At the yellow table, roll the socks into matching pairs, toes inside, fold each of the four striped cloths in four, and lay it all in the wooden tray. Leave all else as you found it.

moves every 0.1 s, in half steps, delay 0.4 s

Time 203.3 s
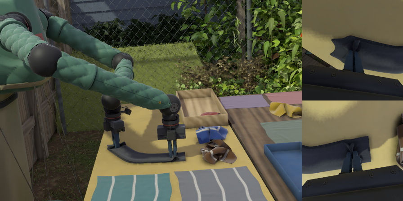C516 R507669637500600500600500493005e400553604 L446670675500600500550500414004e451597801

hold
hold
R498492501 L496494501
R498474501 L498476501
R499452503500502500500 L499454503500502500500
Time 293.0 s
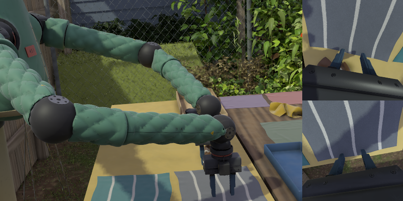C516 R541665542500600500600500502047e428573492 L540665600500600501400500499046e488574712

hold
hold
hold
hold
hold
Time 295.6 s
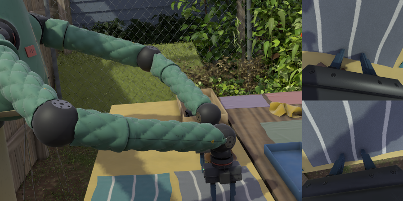C516 R541670542500600500600500502046e429576494 L540670600500600500400500499046e487578710

R498502501500500500490 L499502503500500500490
R496502501500500500490
R496502501500500500490 L499504503500498500490
R496502501500500500490 L499502503500498500490
R496502501500500500490 L497502503500500500490
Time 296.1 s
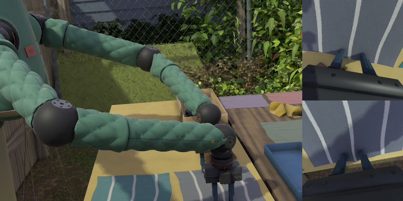C516 R541670542500600500600500501037e429576494 L540670600500600500400500499045e487578710

R497502503500500500491 L497502503500500500490
R497502503500500500492 L497502503500500500492
R499502503500500500495 L497504503498500501492
hold
R496502501 L499502503500500500500
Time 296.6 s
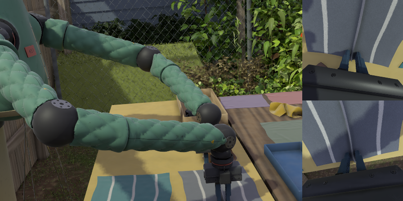C516 R541670542500600500600500501017e429576494 L540670600500600501400500499017e487578710

hold
hold
hold
hold
hold
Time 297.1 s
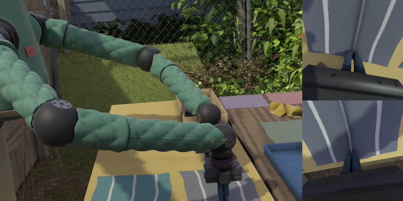C516 R541670542500600500600500501003e429576494 L540670600500600500400500499008e487578710

hold
hold
R496504501
hold
R496502501
L497504503
hold
hold
L499502503
hold
R496504501
L497502503500500500495
R496502501
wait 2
L499504503
hold
L497502503
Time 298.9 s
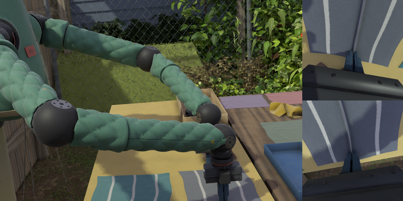C516 R541670542500600500600500501003e429576494 L540670600500600500400500499003e487578710

hold
R496504501
hold
R496502501
L499504503
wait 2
R496484501 L497484503
R496462501 L497462503
R497434503 L499436503
R495416504 L497418503
R493410504 L493412504497500499500e511464501
R489416504 L489416504e509462503
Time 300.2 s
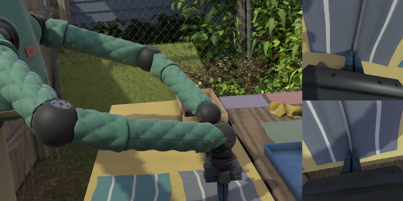C516 R541669542500600500600500501003e429576493 L540669600500600501400500499003e487578710

R481412506499500496500 L483412506499500496500e510460505
R469414508498500494500 L469414508501500496500e508464512
R459422509500500494500 L458422512501500496500e507466517
R450438516501500496500 L450440516501500496500e504478520
R447462523501500496500 L447464523500500494500e502488525
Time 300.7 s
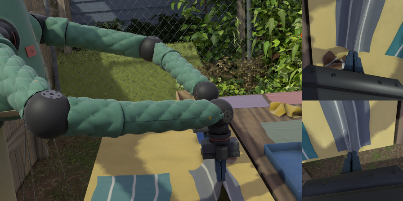C516 R539648542501600500600499501003e426569489 L538649600501600499400501499003e490568716

R441478534500500494500 L443478533500500494500
R436490548500500494500 L436490548500500494500
R434492561500500494500e485500492 L435492561501500496500
R435494571500500494500 L437494571501500496500
R442492575501500496500 L442494575500502494500
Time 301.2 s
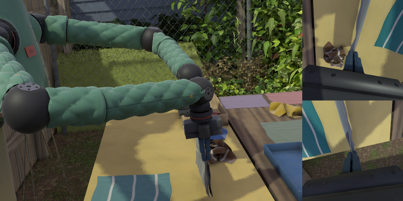C516 R529633545506600500600494501003e417562481 L528634603506600499400506498003e492558725

R457496575501502496500 L455498575500502494500
R471496572501502496500 L471498572501500496500e489494558
R480498574501500496500 L483500573501500497500
R486498574 L488498575501500497500
R488498580499500498500 L490498579
